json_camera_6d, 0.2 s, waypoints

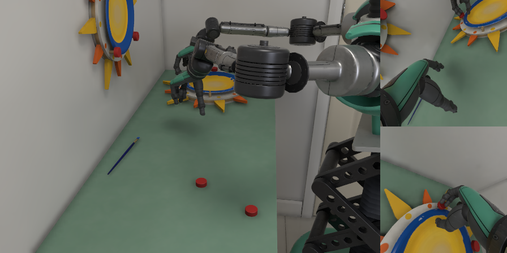R -14 -200 1549, 1 88 47, -86 -23 46, 39, tips 15 19 124, 24 73 124, 6 73 124, -10 40 66, -21 39 60. L 0 -64 1207, 3 89 46, 62 35 -71, 96, tips 15 12 123, 24 -106 124, 6 -106 125, -9 -40 66, -21 -39 60. Base. Camera 603, -3 -89 -46
{"right": {"position": [-0.014, -0.200, 1.549], "rotation": [-0.518, 0.408, -0.752, -0.855, -0.234, 0.463], "gripper": 0.039, "thumb": [0.015, 0.019, 0.124], "index": [0.024, 0.073, 0.124], "middle": [0.006, 0.073, 0.124], "ring": [-0.010, 0.040, 0.066], "little": [-0.021, 0.039, 0.060]}, "left": {"position": [0.000, -0.064, 1.207], "rotation": [0.785, -0.304, 0.540, 0.619, 0.345, -0.706], "gripper": 0.096, "thumb": [0.015, 0.012, 0.123], "index": [0.024, -0.106, 0.124], "middle": [0.006, -0.106, 0.125], "ring": [-0.009, -0.040, 0.066], "little": [-0.021, -0.039, 0.060]}, "base": [0.000, 0.000, 0.000]}

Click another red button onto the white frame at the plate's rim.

{"right": {"position": [-0.013, -0.187, 1.555], "rotation": [-0.518, 0.410, -0.751, -0.855, -0.217, 0.471], "gripper": 0.040, "thumb": [0.015, 0.019, 0.124], "index": [0.024, 0.074, 0.125], "middle": [0.006, 0.074, 0.126], "ring": [-0.010, 0.040, 0.066], "little": [-0.021, 0.039, 0.059]}, "left": {"position": [-0.002, -0.064, 1.209], "rotation": [0.785, -0.304, 0.539, 0.619, 0.343, -0.707], "gripper": 0.096, "thumb": [0.015, 0.012, 0.123], "index": [0.024, -0.106, 0.125], "middle": [0.007, -0.106, 0.125], "ring": [-0.010, -0.041, 0.066], "little": [-0.021, -0.039, 0.060]}, "base": [0.000, 0.000, 0.000]}
